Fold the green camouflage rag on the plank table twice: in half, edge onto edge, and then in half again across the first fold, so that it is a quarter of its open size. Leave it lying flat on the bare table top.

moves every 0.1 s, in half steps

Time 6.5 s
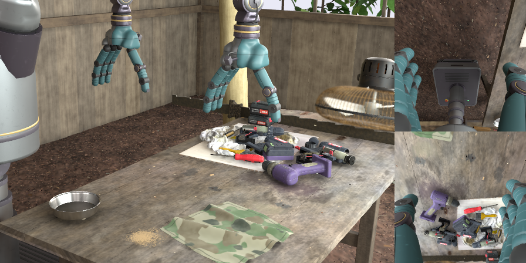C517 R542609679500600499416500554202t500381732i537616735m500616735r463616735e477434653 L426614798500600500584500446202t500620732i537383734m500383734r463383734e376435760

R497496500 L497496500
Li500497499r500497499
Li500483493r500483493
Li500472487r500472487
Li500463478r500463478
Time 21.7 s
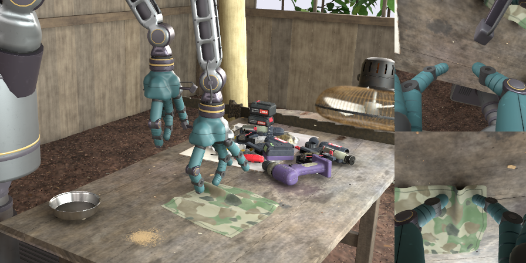C517 R515670667499600501564500577056t500457732i537664706m500541734r463664706e488474667 L475640698502600498475499403056t500543732i537342712m500459735r463336707e403466710

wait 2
Rt500496500m500504500
R500498503t500489500m500511500
R502500503t500481500m500519500
R502500503t500479500m500520500
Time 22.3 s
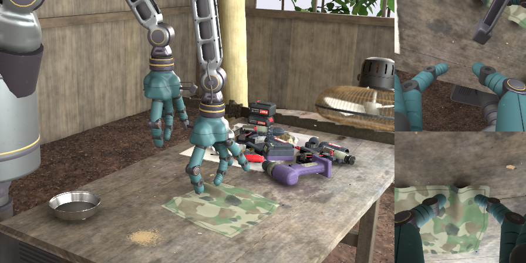C517 R515670668499600501564500577067t500451732i537664706m500547734r463664706e488475667 L475640698502600498475499403056t500543732i537342712m500459735r463336707e403466710

R501498504t500482499m500517500
R499498506t500488499m500512500
R502500506t500495500
R502498506t500510500i500496503m500486499r500496503
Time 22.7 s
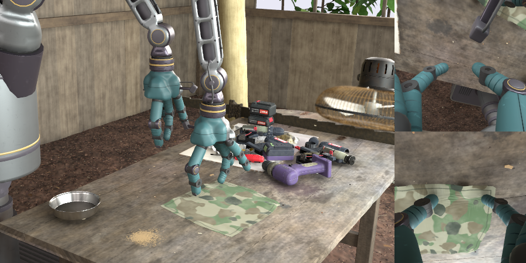C517 R516670669499600501564500577104t500432731i537664706m500564734r463664706e488475668 L475640698502600498475499403056t500543732i537342712m500459735r463336707e403466710

R501498504t500524498i500490508m500467495r500490508
R501500504t500505501i500501499m500496501r500501499
R502498506t500506500i500503498m500496501r500503498
R503498508t500494501i500506495m500515503r500506495
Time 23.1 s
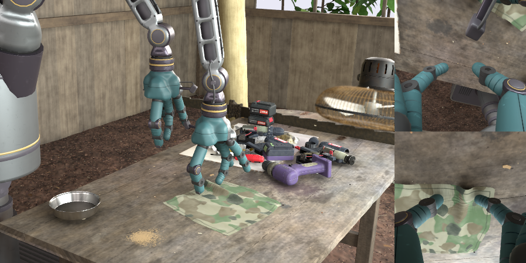C517 R517670670498600501564501577077t500444731i537662708m500549733r463662708e487475670 L475640698502600498475499403056t500543732i537342712m500459735r463336707e403466710

R502500506t500495501m500510501
Rt500495501m500512502
R498496501t500496501m500510501
R497488500
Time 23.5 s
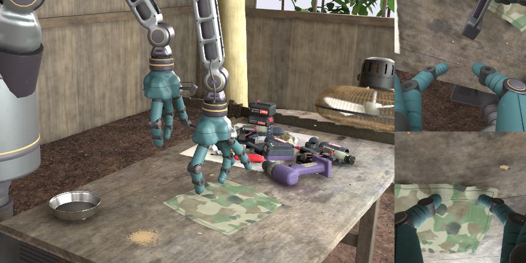C517 R517670671499600501564500577090t500439732i537664706m500557734r463664706e487475670 L475640698502600498475499403056t500543732i537342712m500459735r463336707e403466710

R500478497t500499500m500505501
R506464491t500501499m500499500
R510460486m500497500
R508472490t500501500m500496500
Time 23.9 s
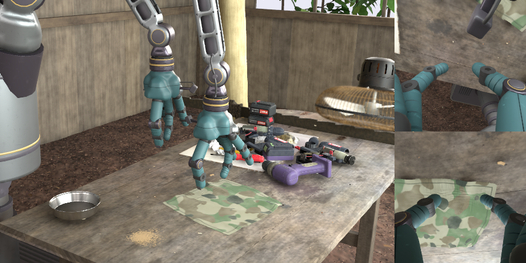C517 R519664669499600501564500577093t500439732i537664706m500560735r463664706e486470668 L475640698502600498475499403056t500543732i537342712m500459735r463336707e403466710

Rm500497500
hold
R497496500
R499494496t500503500m500496500 L501496494500502500500
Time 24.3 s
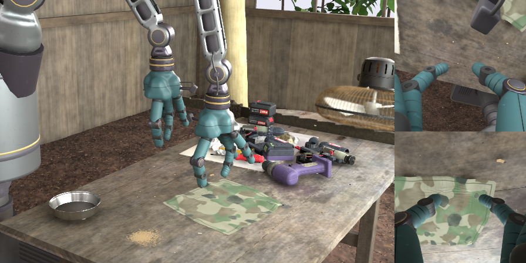C517 R519663669499600501564500577090t500440732i537664706m500558735r463664706e486469668 L475640698502600498475499403056t500543732i537342712m500459735r463336707e403466710

R509494479500502500500t500509500m500491500 L515498480500508500500
R523494457500504500500t500512500m500488500 L533500460502514499500
R539492434501506502500t500512500m500487500 L549504444502520499500
R547490421501506502500t500501499m500498499 L559508434500524497500
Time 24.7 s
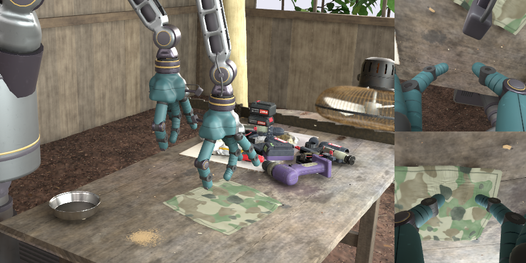C517 R524663660498600501566501575069t500450732i537664706m500547735r463664706e487470663 L482641691502600498466499406056t500543732i537342712m500459735r463336707e406471706

R551490416503506500500t500509498i500496504m500487497r500496504 L558516433499528498500
R549490417502506499500t500503500i500500501m500496500r500500501 L554522438500528497500
R549490414502506499500t500504500 L552528442499526496500
R549490417502506499500t500502500m500498500 L548532447499526496500
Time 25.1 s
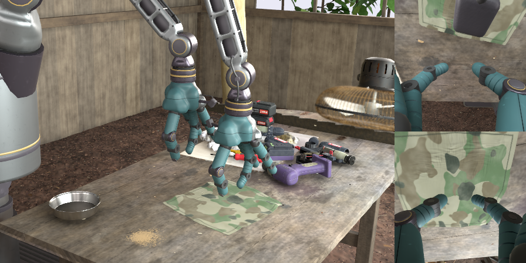C517 R535661642497600502568500573057t500454731i537664707m500540734r463664707e489473650 L494646677501600498447499415056t500543732i537342712m500459735r463336707e410486699

R548492415500508500500t500512497i500496503m500482495r500496503e511530456 L543540450499526496500
R546492419500508500500t500502500i500501499m500501500r500501499e511534463 L539544455498526494500
R541492430t500500501i500503497r500503497 L531542464498522494500
R531492444500504497500 L523536474498518494500
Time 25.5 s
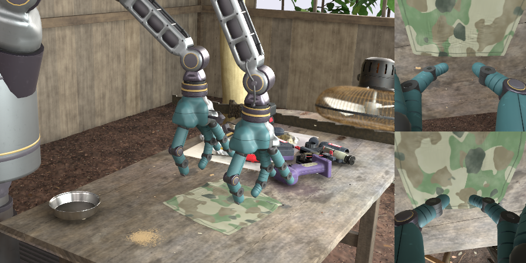C517 R544660626496600503572501570045t500460730i537659711m500533733r463659711e491478640 L502654668501600498433499426056t500543732i537342712m500459735r463336707e413504693

R520492462 L515526482499512496500
R513494476i500505495r500505495 L509516491499508496500
R505494489
R500496497499502498500 L497498500
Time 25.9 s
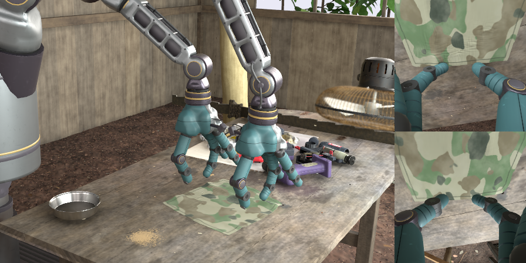C517 R548660619497600503573500569055t500457732i537661710m500540734r463661710e491480636 L506660664502600497427500432056t500543732i537342712m500459735r463336707e413511691

Ri500505495r500505495
hold
R497498500 L498498501
R498508501500498500500 L503510500
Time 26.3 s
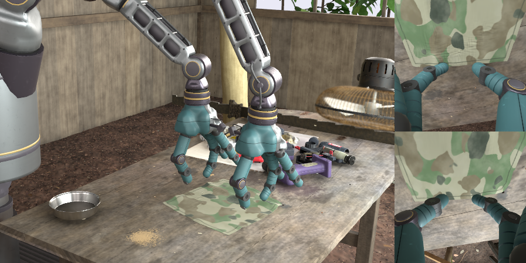C517 R549660618497600503573500568055t500457732i537661710m500540734r463661710e491480636 L506660664503600497427500432056t500543732i537342712m500459735r463336707e413510692

R500520503 L504522499500498500500
R500530503500498500500 L504534499500496500500
R498532501499498498500 L503534500
R498524501499498498500 L498526501
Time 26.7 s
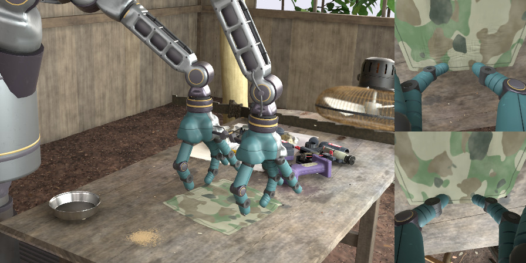C517 R549666619496600503572501569055t500457732i537661710m500540734r463661710e493486636 L507666664502600497428499430056t500543732i537342712m500459735r463336707e413520690

R497514500 L499516498500498497500
R496508498 L499506498
L497504500
R498500501 L497502500
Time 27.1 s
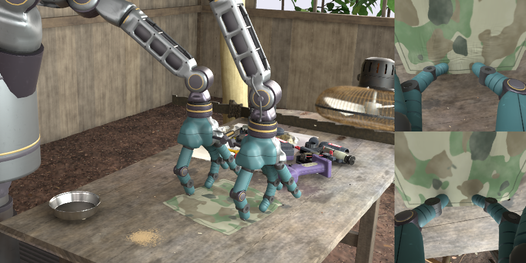C517 R549670619497600502572501570055t500457732i537661710m500541734r463661710e493488636 L508670664503600497429500430056t500543732i537342712m500459734r463336707e413523689

R498502501 L496504501
hold
R497502500
hold
Rt500499500
hold
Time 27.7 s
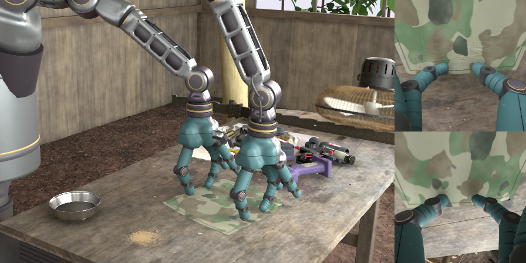C517 R549670619497600502572501570055t500457732i537661710m500540734r463661710e493489637 L508670664503600497429500430056t500543732i537342712m500460734r463336707e412524689

Rm500501501
Rt500503500i500504496m500498500r500504497 L496502501t500497500m500503500
R497502500t500504500m500496500 Lt500495500m500504500
hold
Rt500504500m500496500 Lt500495500m500504500
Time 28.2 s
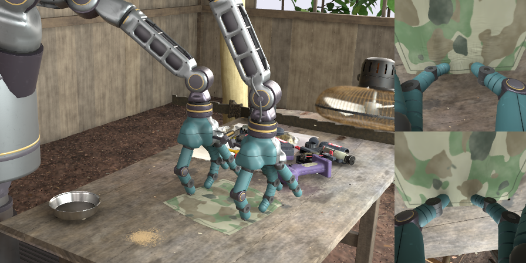C517 R549670619497600502572501570050t500459732i537659711m500537734r463664707e493489636 L508670664503600497429499430049t500540732i537342712m500463734r463336707e413524689

Rt500504500m500496500 Lt500495500m500504500
Rt500504500 Lt500495500m500504500
R497500500t500504501m500496501 Lt500495500m500504500
Rt500504501 Lt500495500m500504500
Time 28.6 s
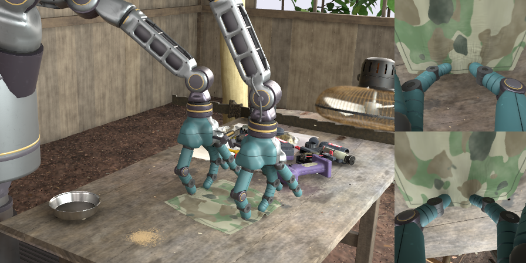C517 R549670619497600502572501570043t500463732i537659711m500534734r463664707e493489637 L508670664503600497429499430040t500536732i537342712m500467734r463336707e413524690

Rt500504500m500496500 Lt500495500m500504500
R498502501t500506500m500495500 Lt500496500m500504500
Rt500506500m500495500 Lt500496500m500504500
Rm500495500 Lt500496500m500504500
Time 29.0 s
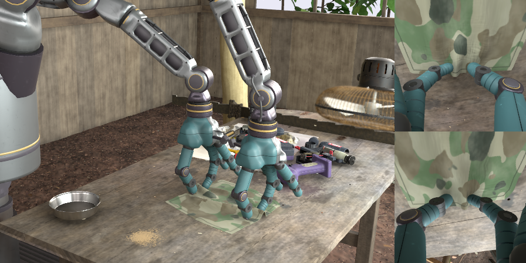C517 R549670619497600502572501570034t500467732i537659711m500529734r463664707e493489637 L508670664503600497429499430033t500532732i537342712m500471734r463336707e413524690

Rt500505500m500495500 L496504501t500496500m500504500
Rt500505500m500495500 Lt500496500m500504500
Rt500505500m500495500 L496502501t500496500m500504500
Rt500505500m500495500 Lm500504500
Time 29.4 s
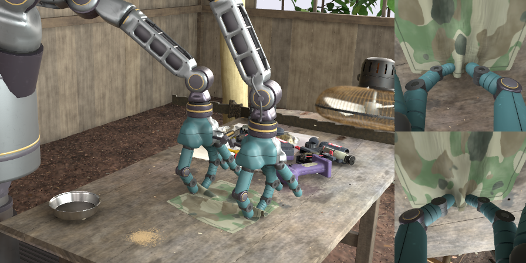C517 R549670619497600502572501570023t500472732i537659711m500523734r463664707e493489637 L508670664503600497429499430023t500527731i537342712m500476734r463336707e412524689

Rt500505500m500495500 Lt500496500m500504500
Rt500505500m500495500 Lm500504500
Rt500505500m500495500 Lt500497501m500504501
Rt500505500m500495500 Lt500497501m500504501
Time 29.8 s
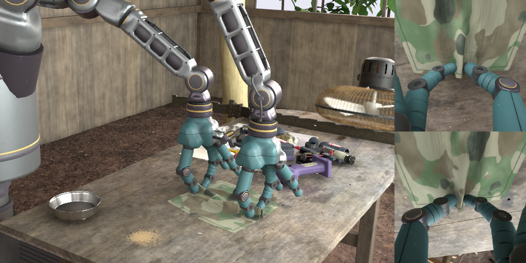C517 R549670619497600502572501570012t500477732i537659711m500518735r463664707e493489637 L508670664503600497429500430016t500524732i537342712m500480735r463336707e413524689

R497500500t500505500m500495500 Lt500496500m500505500
Rt500505500m500495500 Lt500495500m500506500
R497502500t500504500m500495500 Lt500495500m500506500
Rt500504500m500495500 Lm500505500
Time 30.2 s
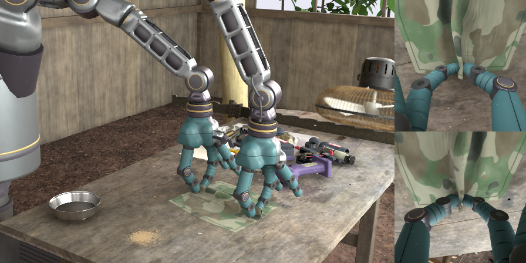C517 R549670619497600502572501570003t500482732i537659711m500513735r463664707e493489637 L508670664503600497429500430006t500520731i537342712m500486735r463336707e413524689

Rt500504500m500495500 Lt500496501m500506500
Rt500504500m500495500 Lt500496501m500506500
R498502501t500499500m500498500 Lt500496500m500506500
R498502501t500511495i500502498m500482492r500495504 Lt500494498i500495495m500510496r500501501
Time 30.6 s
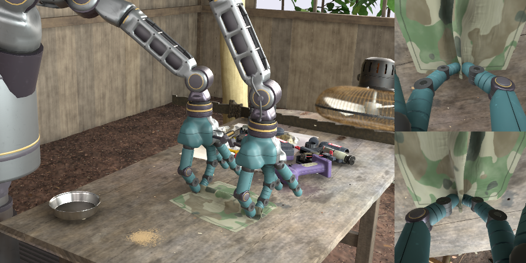C517 R549670619497600502572501570000t500482732i537659711m500510735r463664707e493488637 L508670664503600497429500430000t500518733i537342712m500490736r463336707e413524689

Rt500522490i500498502m500467483r500490508 L494504499t500482492i500499499m500527486r500508507
Rt500530485i500493506m500457474r500490508 Lt500472486i500503503m500541476r500510508
Ri500490507r500490508 L496502501t500470485i500507506m500544473r500510508
Ri500490508r500490507 Li500508506m500544474r500510508
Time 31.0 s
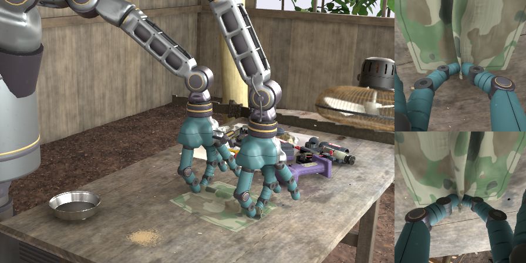C517 R549670619497600502572501570000t500483732i537648720m500510735r463652716e493489637 L508670664503600497429500430000t500517732i537348717m500490735r463346715e413523689

Rt500529486i500492505r500489507 Li500509507r500510507
Ri500498501r500489507 Li500506504r500511507
Ri500498501r500489507 Li500503502r500511507
Ri500493504r500489506 Li500502501r500511507
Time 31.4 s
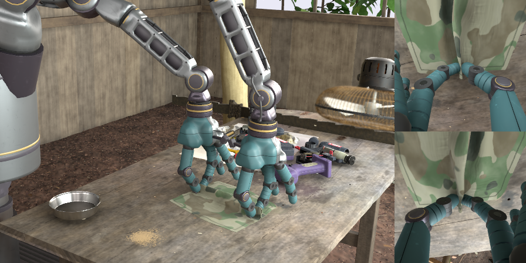C517 R549670619497600502572501570000t500483732i537643723m500510735r463638725e493489637 L508670664503600497429500430000t500517732i537357723m500490735r463359724e413523689

Rr500489506 Li500504502r500511506
R498498501i500493504r500489506 L496498501i500504502r500510505
R498484501502498499500i500494503r500491505 L496486501i500505503r500507503
R500468503i500494503 L497468502i500507504r500507503
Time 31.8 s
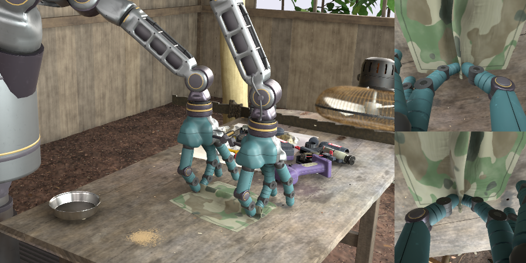C517 R549669619497600502571501570000t500483732i537635728m500510735r463627731e493488636 L508669664503600497429500430000t500517732i537361726m500490735r463370730e413522690

R503442505502500499500r500497501 L502442506498500497500r500506503
R508426511i500495502 L508424511497500495500
R517420517501500502500 L514420520495500496500i500503501r500502501
R522426524502500503500i500496501 L519426523496500498500i500503501
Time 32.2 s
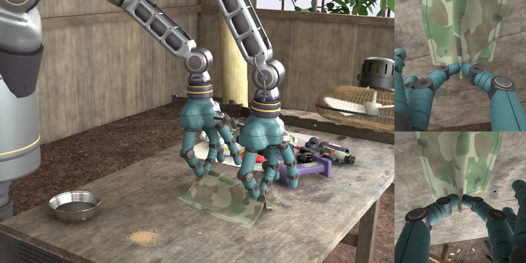C517 R552654622498600504571499570000t500483732i537628731m500510735r463624732e490477637 L511654668507600495429501430000t500517732i537368729m500490735r463376732e413507694

R528434529502500503500i500496501 L525432529496500498500i500503501
R532438531502500503500i500497501 L530436533496500498500i500504502
R535440539502500503500 L535440539495500496500i500504502
R539444541 L536446541495500496500i500504502
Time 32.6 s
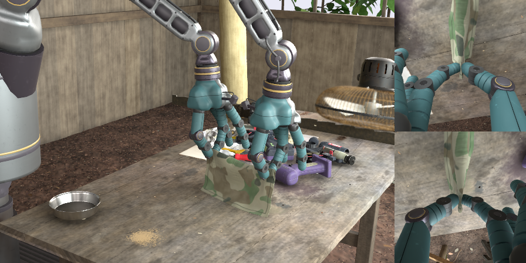C517 R558643628496600505572499570000t500483732i537625732m500510735r463624732e489471641 L517643674509599492429501430000t500517732i537372731m500490735r463376732e413502701

R538452540501500502500 L534454537496500498500
R533462533 L530462535498500497500i500502500
R524474524503500500500 L521474527
R513482518 L512484516i500501500
